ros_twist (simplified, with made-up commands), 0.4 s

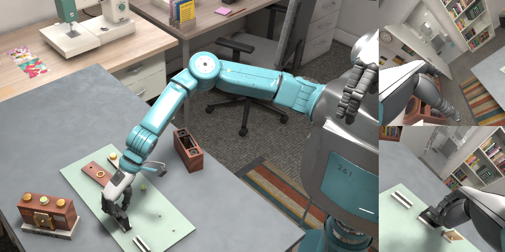R 631 -477 80, 1 0 -100, 99 -14 1, 9, tips 15 35 125, 23 59 125, 7 58 126. L 437 7 613, 11 0 -99, -99 0 -11, 96, tips 15 12 123, 21 -106 124, 4 -106 125. Base. Camera 1042 165 1048, -56 -50 -66, -67 75 -1

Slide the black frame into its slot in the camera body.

right_twist: {linear: {x: -0.126, y: -0.019, z: 0.093}, angular: {x: 0.00, y: 0.00, z: -0.13}}
right_gripper: {position: 0.000}
right_thumb: {thumb_x: 0.000, thumb_y: 0.000, thumb_z: 0.000}
right_index: {index_x: 0.000, index_y: 0.000, index_z: 0.000}
right_middle: {middle_x: 0.000, middle_y: 0.000, middle_z: 0.000}
left_twist: {linear: {x: 0.000, y: 0.000, z: 0.000}, angular: {x: 0.00, y: 0.00, z: 0.00}}
left_gripper: {position: 0.096}
left_thumb: {thumb_x: 0.000, thumb_y: 0.000, thumb_z: 0.000}
left_index: {index_x: 0.000, index_y: 0.000, index_z: 0.000}
left_middle: {middle_x: 0.000, middle_y: 0.000, middle_z: 0.000}
cmd_vel: {linear: {x: 0.000, y: 0.000}, angular: {z: 0.000}}
